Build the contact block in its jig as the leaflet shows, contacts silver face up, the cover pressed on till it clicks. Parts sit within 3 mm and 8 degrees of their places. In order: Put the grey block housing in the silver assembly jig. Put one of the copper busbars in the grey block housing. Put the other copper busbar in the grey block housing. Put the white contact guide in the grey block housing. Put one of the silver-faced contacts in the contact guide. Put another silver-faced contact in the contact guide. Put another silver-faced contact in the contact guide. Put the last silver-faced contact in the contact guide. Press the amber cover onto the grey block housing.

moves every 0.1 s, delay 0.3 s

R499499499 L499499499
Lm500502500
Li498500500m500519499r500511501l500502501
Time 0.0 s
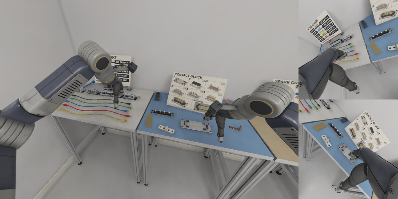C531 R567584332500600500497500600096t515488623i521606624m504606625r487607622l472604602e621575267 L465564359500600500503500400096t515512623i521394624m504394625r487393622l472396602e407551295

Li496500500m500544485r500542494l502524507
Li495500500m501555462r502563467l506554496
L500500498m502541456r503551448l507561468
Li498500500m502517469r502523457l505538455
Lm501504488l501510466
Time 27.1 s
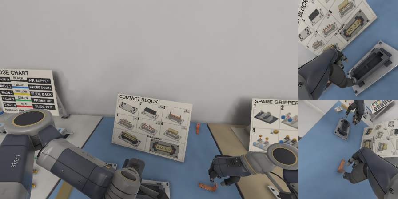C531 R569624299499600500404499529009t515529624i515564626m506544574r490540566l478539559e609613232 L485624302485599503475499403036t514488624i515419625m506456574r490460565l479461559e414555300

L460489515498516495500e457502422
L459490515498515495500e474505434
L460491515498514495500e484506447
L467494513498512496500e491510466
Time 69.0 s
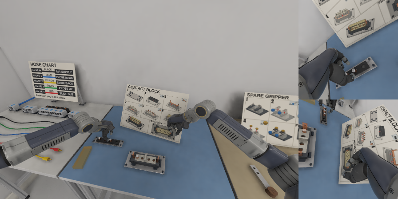C531 R535616356500600500427500569008t515530625i515563626m507544574r490540566l479539559e607585285 L442629359500600499483499401018t515476624i515430626m506456574r490460566l479461559e386567274

hold
hold
L501499499
hold
L501499499
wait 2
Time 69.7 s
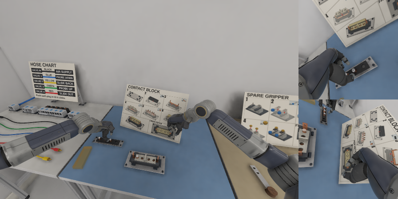C531 R535616356500600500427500569008t515530625i515563626m507544574r490540566l479539559e607585285 L442629359500600500483500401018t515476624i515430626m506456574r490460566l479461559e385567274

L500505498t500497500i500505500
L500510498t500496500i500506500
L500511499i500506500
L500509499t500497500i501506500
L501506499t500497500i501506500
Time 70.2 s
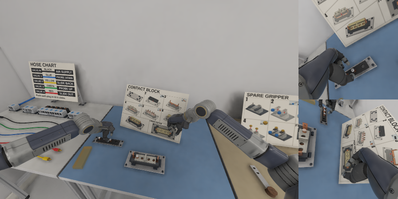C531 R535616356500600500427500569008t515530625i515563626m507544574r490540566l479539559e607585285 L442630359500600500483500401016t515475624i515433626m506456574r490460566l479461559e385567274

L501503499t500497500i501506500
L500501499t499496500i500506500
Lt499496500i500506500
Lt500496500i501506499
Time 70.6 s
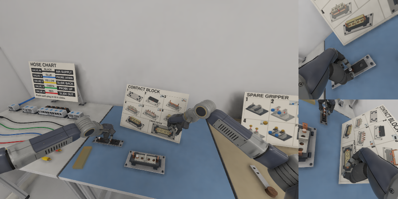C531 R535616356500600500427500569008t515530625i515563626m507544574r490540566l479539559e607585285 L442634359500600500483500401008t515471624i516440626m506456575r490460566l479461559e386570274

Lt501500500i500503499
Lt501496499i501507498m500500499r500500499l500500499
Lt501491497i502511496m500500497r500500497l500500497
L501496498t500488496i502513495
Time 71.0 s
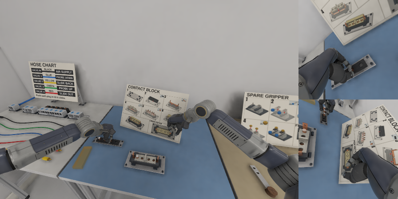C531 R535616356500600500427500569008t515530625i515563626m507544574r490540566l479539559e607585285 L442634359500600500483500401003t515468625i516444626m506456575r490460566l479461559e386570274

L503490497m500500497r500500497l501500497
L513482491t501489497m500500497r500500497l501499498
L526476483m500500497l501499498e503486506
L541472475501501500500i502511496m500500497r500500497l500500498e507482512
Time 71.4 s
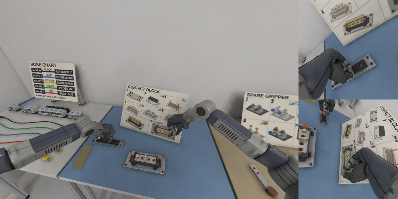C531 R535616356500600500427500569008t515530625i515563626m507544574r490540566l479539559e607585285 L443633359500600500483500401002t515468624i516445626m506456572r490460563l479460557e386570274

L551472470e511485517
L556474467m500500497r500499497l500500498e519487524
L557476466501500499500e524485527
L557485465m500500497r500499498l500499498e529490530
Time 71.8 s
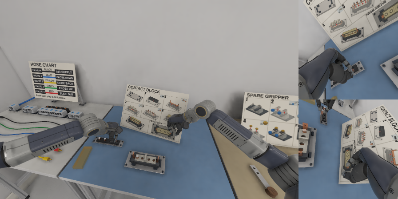C531 R535616356500600500427500569008t515530625i515563626m507544574r490540566l479539559e607585285 L456623351500600501482501402002t515468624i516446626m506456568r490460560l479460554e387564277

L555495466e536498533
L544515473500500500500m500499497r500499499e535508529
L529533481e526518520
L514529490
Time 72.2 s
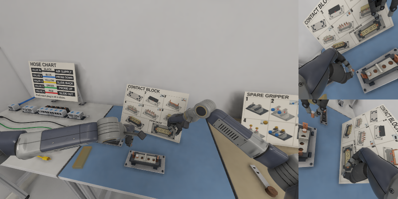C531 R535616356500600500427500569008t515530625i515563626m507544574r490540566l479539559e606585285 L481614336501600502482502402002t515468624i516446626m506456565r490459557l479459552e397559288

L504516497r499499499l500499499
L500506499501501500500
hold
hold
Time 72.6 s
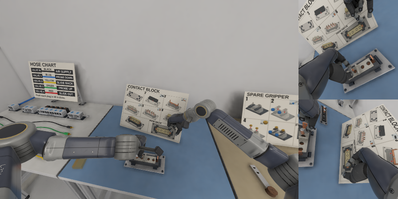C531 R534616356500600500427500569008t515530625i515563626m507544574r490540566l479539559e606585285 L492625330500600502482502402003t515468624i516446626m507455563r490458557l478459551e408564297

L499499499
hold
hold
L499499499
L498499499
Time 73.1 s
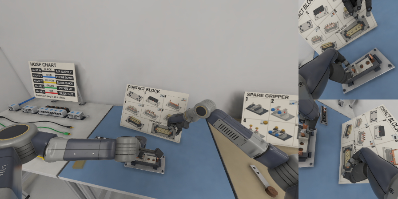C531 R534616356500600500427500569008t515530625i515563626m507544574r490540566l479539559e606585285 L492626330500600503481503402003t515468624i516446626m507455563r490457556l478458551e408565297

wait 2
L500500499
hold
L500501500
L501504501499499499500
L501506501
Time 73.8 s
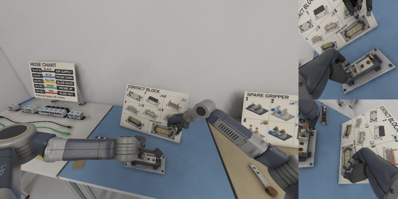C531 R535616356500600500427500569008t515530625i515563626m507544574r490540566l479539559e606585285 L491626330500600503481503402003t515468624i516446626m507455563r490457556l478458551e408565297

L500506500499500500500
L499505499
L500506499
L500505499
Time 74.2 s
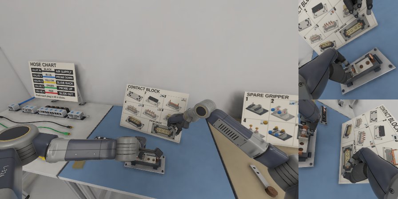C531 R535616356500600500427500569008t515530625i515563626m507544574r490540566l479539559e606585285 L492628331501600502482502402003t515468624i516446626m507455563r490457556l478458551e408566297

hold
hold
hold
L499500499t501494498i501506498
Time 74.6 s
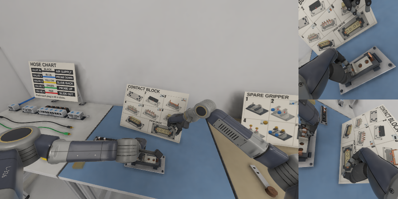C531 R535616356500600500427500569008t515530625i515563626m507544574r490540566l479539559e606585285 L492630330501600501482501402003t515468624i516446626m507455563r490457556l478458551e408568297

Lt499500500i500501500
Lt500502500i500498500
L500500499t500503500i500497500
Lt500503500i499496500
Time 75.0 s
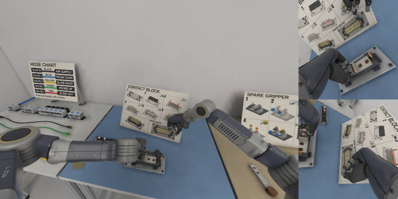C531 R535616356500600500427500569008t515530625i515563626m507544574r490540566l479539559e606585285 L492630331501600501482501402003t515468624i516446626m507455563r490457556l478458551e408568297

L500499499t500507500i498488500m500500502r500501502l500501501
L499495499t500511500i498484499m500503504r501503503l501503503
L499491499t501512500i499483499m500500505r500502506l500501504e499492500
L500489499t500505500i500493499m500502505r500501504l500501503
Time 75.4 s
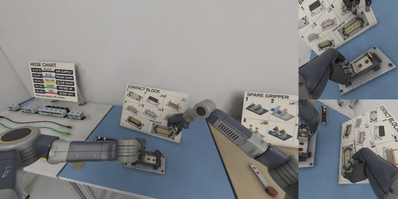C531 R535616356500600500427500569008t515530625i515563626m507544574r490540566l479539559e606585285 L492630331501600501482502402007t515471624i516443626m507455563r490458556l478458551e408568297

L497486500t500497500i500501500m500500506r500500503l501501506
L483479507t500495500i500504501m500500506r500500502
L466474516r500500502e472482479
L452480524t500498500r500500502e466485471
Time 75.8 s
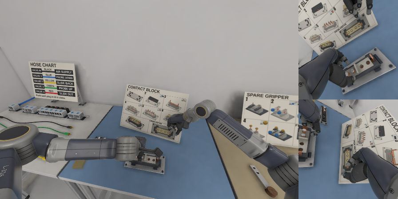C531 R535616356500600500427500569008t515530625i515563626m507544574r490540566l479539559e606585285 L492627331501600501482501402024t515481624i515427624m507457569r490460561l478460555e408566297

L444491528r500500502e464495466
L441500529499500500500r500500502e469502467
L441503529e475503470
Re500499501 L441507529e481505475
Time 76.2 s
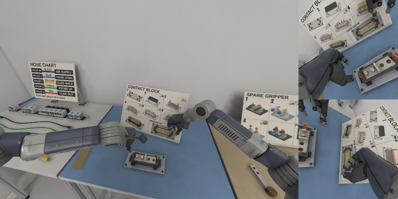C531 R534616356500600500427500569008t515530625i515563626m507544574r490540566l479539559e606585285 L475618339501600501482501402018t515476624i515430625m507456574r490460564l479461559e397560289

L442509529e486508480
L447514526e491511487
L454517522500499501500
L472516513
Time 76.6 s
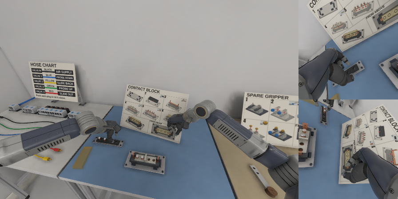C531 R535616356500600500427500569008t515530625i515563626m507544574r490540566l479539559e607585285 L450621352501600500482500402018t515476624i515431625m507456574r490460566l479461559e386561275

L489511505
L498507500
hold
hold
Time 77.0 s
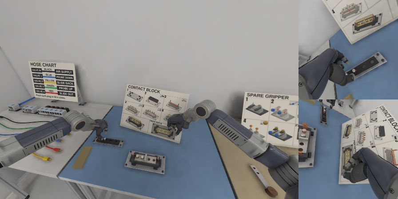C531 R535616356500600500427500569008t515530625i515563626m507544574r490540566l479539559e607585285 L434628360500600500483500401018t515476624i515431625m507456574r490460566l479461559e383566270

L501499499
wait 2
L501499499
L502499499
hold
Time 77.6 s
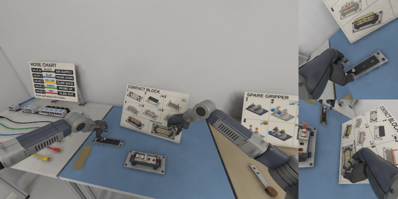C531 R535616356500600500427500569008t515530625i515563626m507544574r490540566l479539559e607585285 L433629360500600500483500401018t515476624i515431625m507456574r490460566l479461559e383567270

hold
hold
L500505499t500496500i500505500
L500510499
L500511498t500496500i500506500
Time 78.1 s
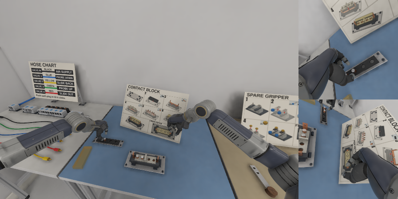C531 R535616356500600500427500569008t515530625i515563626m507544574r490540566l479539559e607585285 L434629361500600500483500401018t515476624i515431625m507456574r490460566l479461559e383567271

L500508499t500497500i501506500
L500505499t500497500i501506500
L501504499t500497500i501506500
Lt499497500i500506500
